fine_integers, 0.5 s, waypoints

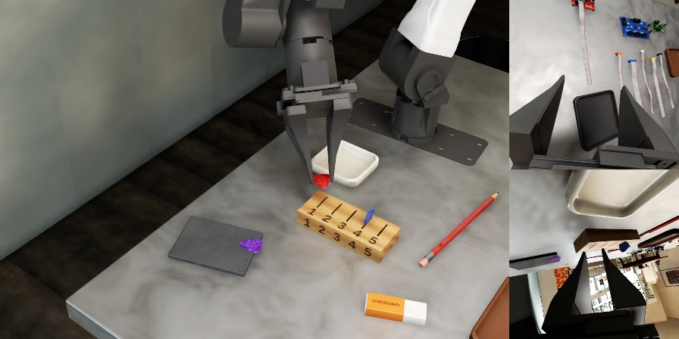R 268 -336 748, 52 49 -70, -59 80 12, 21. L 318 373 813, 55 -52 -65, -41 -85 33, 75. Camera 870 -51 1275, -66 -42 -62, -55 84 2
26754,-33629,74785,-6946,22868,4460,2094,31847,37334,81314,24646,-3800,9473,7500

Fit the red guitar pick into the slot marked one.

26973,-33236,76666,-1679,25831,6398,1902,31847,37332,81315,24646,-3802,9473,7500
